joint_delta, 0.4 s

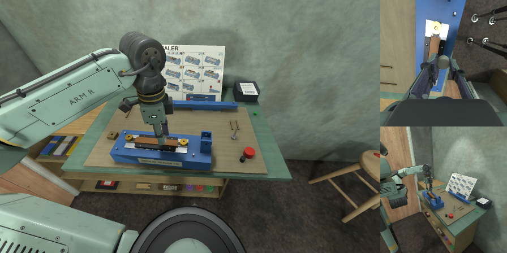R joints -83 105 61 128 -120 -102 34, 536 77 162, 0 0 -100, -100 -5 0, 25. Torso joints 610. Base. Camera 236 -3 519, 69 -2 -73, -4 -100 0

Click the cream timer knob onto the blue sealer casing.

R378504575422560517663490 B500500500
